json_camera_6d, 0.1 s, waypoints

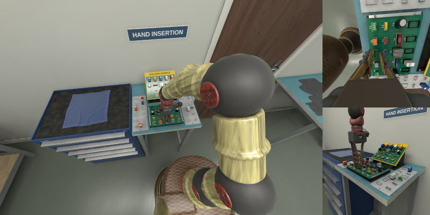R 36 77 847, 2 55 84, -12 -83 55, 22. Camera 821, 0 -55 -83
{"arm": {"position": [0.036, 0.077, 0.847], "rotation": [-0.993, 0.109, -0.047, -0.117, -0.828, 0.548], "gripper": 0.022}}

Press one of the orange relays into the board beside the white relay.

{"arm": {"position": [-0.077, 0.019, 0.862], "rotation": [-0.817, -0.474, 0.328, 0.576, -0.681, 0.451], "gripper": 0.027}}
